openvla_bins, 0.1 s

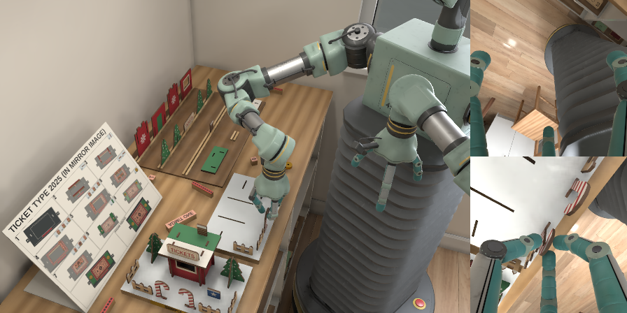R 94 153 1264, -3 74 67, 94 24 -23, 15, tips 0 -18 146, 12 8 146, -12 7 146. L 344 56 1039, 0 74 67, -65 -51 56, 142, tips 0 82 147, 71 -41 147, -71 -41 147. Base. Camera 1053, 0 -74 -67

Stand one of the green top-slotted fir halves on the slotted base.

128 127 127 128 128 128 34 128 128 128 128 128 128 128 128 128 128 128 128 128 128 128 255 128 128 128 128 128 128 128 128 128 128 128 128
